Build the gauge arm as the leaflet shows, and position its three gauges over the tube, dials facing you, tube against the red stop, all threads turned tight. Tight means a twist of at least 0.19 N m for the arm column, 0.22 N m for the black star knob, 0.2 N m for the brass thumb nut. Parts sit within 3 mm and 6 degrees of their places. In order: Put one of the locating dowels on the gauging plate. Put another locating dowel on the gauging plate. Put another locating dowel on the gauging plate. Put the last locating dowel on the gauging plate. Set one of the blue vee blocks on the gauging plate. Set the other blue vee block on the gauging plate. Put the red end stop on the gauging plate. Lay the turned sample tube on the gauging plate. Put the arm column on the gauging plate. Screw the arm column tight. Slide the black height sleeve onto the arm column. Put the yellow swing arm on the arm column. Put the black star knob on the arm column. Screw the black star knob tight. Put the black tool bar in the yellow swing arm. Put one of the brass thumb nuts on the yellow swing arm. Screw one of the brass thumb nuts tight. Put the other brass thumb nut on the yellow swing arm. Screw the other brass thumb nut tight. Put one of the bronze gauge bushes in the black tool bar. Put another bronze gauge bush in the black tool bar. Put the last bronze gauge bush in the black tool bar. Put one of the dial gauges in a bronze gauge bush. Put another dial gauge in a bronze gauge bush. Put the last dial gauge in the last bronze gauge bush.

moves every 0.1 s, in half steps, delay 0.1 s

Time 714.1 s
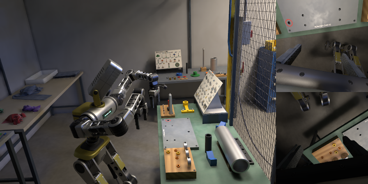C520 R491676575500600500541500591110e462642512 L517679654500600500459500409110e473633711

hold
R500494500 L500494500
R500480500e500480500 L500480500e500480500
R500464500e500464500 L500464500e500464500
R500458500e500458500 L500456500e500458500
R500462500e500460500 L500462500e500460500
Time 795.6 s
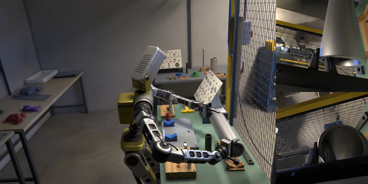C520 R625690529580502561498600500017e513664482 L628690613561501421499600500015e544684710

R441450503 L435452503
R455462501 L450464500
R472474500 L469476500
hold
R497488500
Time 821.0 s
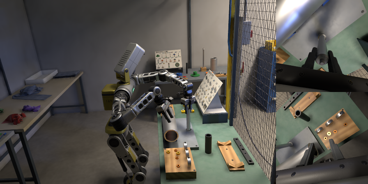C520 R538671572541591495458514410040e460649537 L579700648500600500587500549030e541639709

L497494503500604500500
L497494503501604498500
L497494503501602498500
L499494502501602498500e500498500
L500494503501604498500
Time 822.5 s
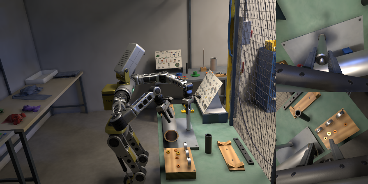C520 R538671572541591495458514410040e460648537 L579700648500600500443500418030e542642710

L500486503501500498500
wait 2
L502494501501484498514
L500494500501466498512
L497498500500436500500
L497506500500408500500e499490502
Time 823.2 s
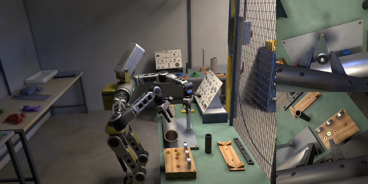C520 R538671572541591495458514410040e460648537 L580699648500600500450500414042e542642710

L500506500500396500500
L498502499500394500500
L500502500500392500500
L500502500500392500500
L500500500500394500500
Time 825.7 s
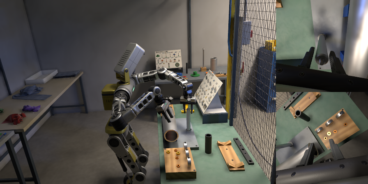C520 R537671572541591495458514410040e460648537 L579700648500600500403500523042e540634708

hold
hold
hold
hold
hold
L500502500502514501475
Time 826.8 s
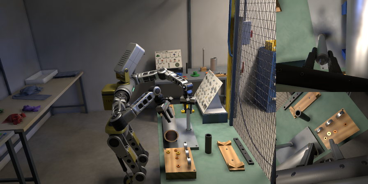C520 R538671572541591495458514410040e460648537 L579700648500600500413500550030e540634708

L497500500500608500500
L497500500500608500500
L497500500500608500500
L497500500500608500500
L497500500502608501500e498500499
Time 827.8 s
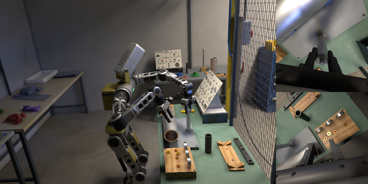C520 R538671572541591495458514410040e460648537 L579700648500600500583500555030e541638709

L497500503501608498500
L497500503501606498500
L500500503501606498500
L500500503501608498500
L500500503501608498500
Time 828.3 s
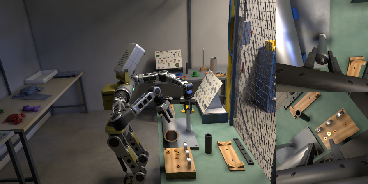C520 R537671572541591495458514410040e460648537 L579700648500600500591500459030e541640709

L500500503501608498500
L500500503501608498500
L500500503501608498500
L500500503501608498500
L502500501501608498500
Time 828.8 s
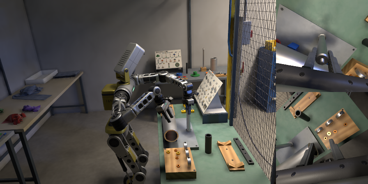C520 R538671572541591495458514410040e460648537 L579700648500600500513500401030e542642710

L502500501501606498500
L502500501501600498500
L502500501501562498500
L500500500501522498500
hold
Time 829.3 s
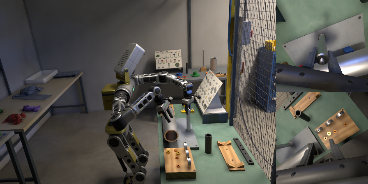C520 R537671572541591495458514410040e460648537 L579700648500600500440500420030e542643710

hold
L500500500501486498514
L500500500501466498512
L500498500500436500500
L500498500498408499500
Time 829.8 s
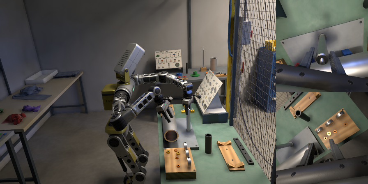C520 R537671572541591495458514410040e460648537 L579700648500600500449500414042e542643710

L502500501500394500500
L500500500500392500500e499488494
L498500499500392500500
L500500500500392500500
L500500500500394500500
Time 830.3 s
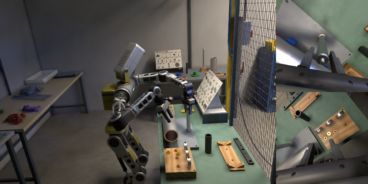C520 R537671572541591495458514410040e460648537 L579700648500600500549500413042e541641709

L500500500500394500500
L500500500498392499500
L500500500498392499500
L500500500500392500500
L500500500500392500500
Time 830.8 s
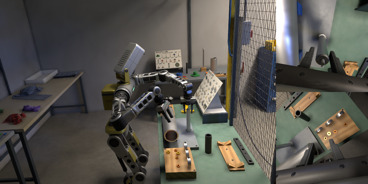C520 R537671572541591495458514410040e460648537 L579700648500600500600500496042e541640710

L500500500500392500500
L502500501500394500500
L500500500500394500500
L500500500500392500500
L500500500500392500500e497486497
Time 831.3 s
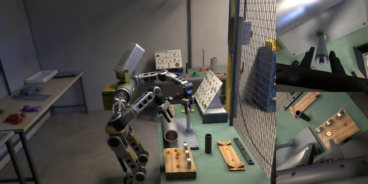C520 R537671572541591495458514410040e460648537 L579700648500600500557500582042e541639709

L500500500500392500500
L500498500500392500500
L500500500500392500500
L500500500500394500500
L498500499500394500500
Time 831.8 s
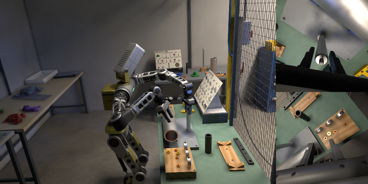C520 R537671572541591495458514410040e460649537 L579700648500600500459500591042e541636709

L500500500500392500500
L500500500500392500500
L500500500500392500500
L500500500500400500500
L500500500500438500500
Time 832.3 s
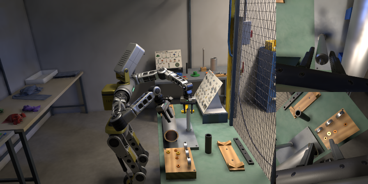C520 R537671572541591495458514410040e460649537 L579700648500600500401500514042e540634708

L500500500500478500500
hold
hold
L500500500500516500475
L500500500500534500500
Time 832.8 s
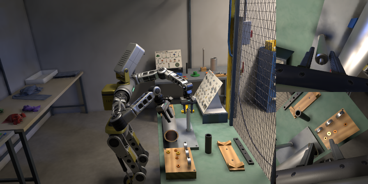C520 R537671572541591495458514410040e460649537 L579700648500600500400500496042e540633708

L500500500500564500500
L499500502500592500500
L499500502500606500500
L499500502500608500500
L499500502500608500500
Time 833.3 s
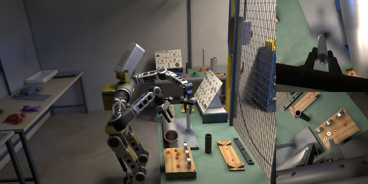C520 R538671572541591495458514410040e460649537 L579700648500600500425500566030e540635708

L499500502500608500500
L499500502500608500500
L499500502500608500500
L499500502500608500500
L499500502500608500500
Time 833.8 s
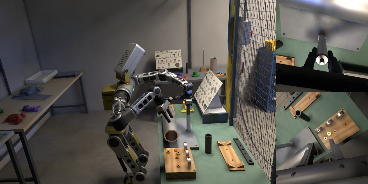C520 R538671572541591495458514410040e460649537 L579700648499600500517500599030e541638709

L499500502500608500500
L499500502500608500500
L499500502500606500500
L499500502500606500500
L499500502500608500500e499498504
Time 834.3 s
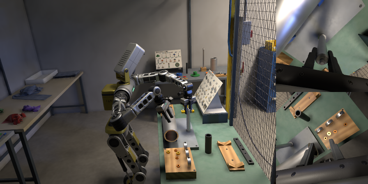C520 R538671572541591495458514410040e460649537 L579701648499600500588500547030e541640709

L499500502500608500500
L499500502500608500500
L499500502500608500500
L499500502500608500500
L499500502500608500500
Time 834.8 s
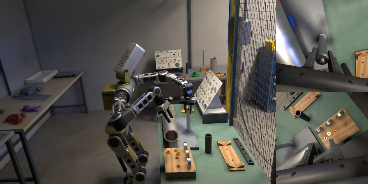C520 R538671572541591495458514410040e460648537 L579701648500600500581500441030e541640709

L499500502500608500500
L499500502500608500500
L499500502500608500500
L499500502500608500500
L499500502500608500500
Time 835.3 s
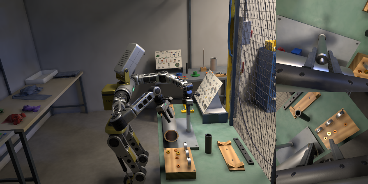C520 R538671572541591495458514410040e460648537 L579701648500600500492500400030e542642710

L499500502500600500500
L499500502500562500500
L499500502500522500500
hold
hold
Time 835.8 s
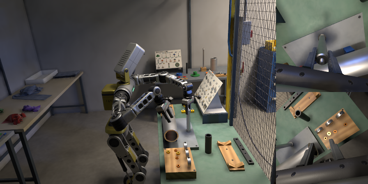C520 R538671572541591495458514410040e460648537 L579701648500600500439500421030e542643710

L499500502500484500515
L499500502500466500512
L500500500500434500500
L501500498500406500500
L501500498500394500500
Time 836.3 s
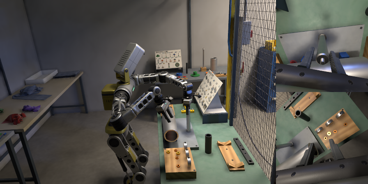C520 R537671572541591495458514410040e460648537 L579701648500600500471500404042e542643710

L500500500500394500500
L500500500500392500500e498490499
L500500500500392500500
L500498500501392498500
L499500502500392500500
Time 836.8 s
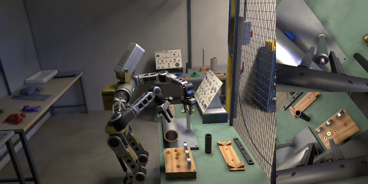C520 R537671572541591495458514410040e460649537 L579701648500600500566501425042e541641709

L500500500498392499500
L502500501498392499500
L500500500500394500500
L500500500500394500500
L500500500500392500500
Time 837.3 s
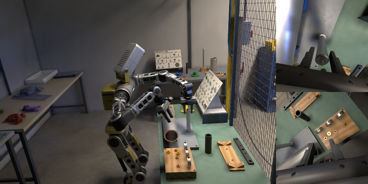C520 R537671572541591495458514410040e460649537 L579701648500600500600500506042e541640709

L500500500500392500500
L500500500500392500500
L500500500500392500500e497484497
L500500500500392500500
L500498500500392500500
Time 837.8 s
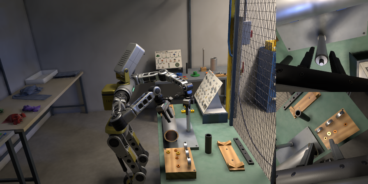C520 R537671572541591495458514410040e460649537 L579701648500600500548500588042e541638709

L498500499500392500500
L500500500500394500500
L500500500500394500500
L500500500500392500500
L500500500500392500500
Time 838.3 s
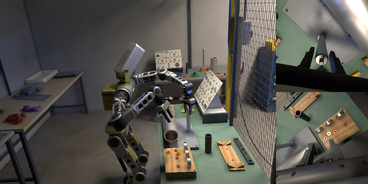C520 R537671572541591495458514410040e460649537 L579701648500600500442500581042e541636708

L500500500500392500500
L500500500500392500500
L500500500500400500500
L500500500500438500500
L500500500500478500500
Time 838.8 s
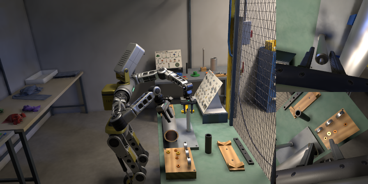C520 R537671572541591495458514410040e460649537 L579701648500600500400500500042e540633708

hold
hold
L500500500500516500475
L500500500500534500500
L500500500500564500500
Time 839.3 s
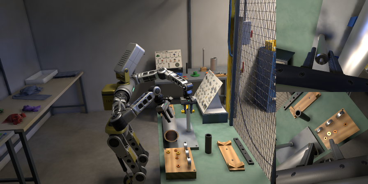C520 R537671572541591495458514410040e460649537 L579701648500600500400500504030e540633708

L499500502500592500500
L499500502500606500500
L499500502500608500500
L499500502500608500500
L497500500500608500500
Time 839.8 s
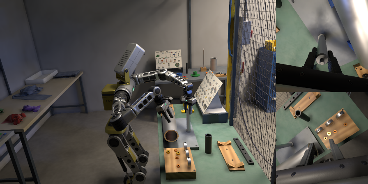C520 R538671572541591495458514410040e460649537 L579701648500600499440500580030e541636709

L499500502500608500500
L499500502500608500500
L499500502500608500500
L499500502500608500500
L499500502500608500500
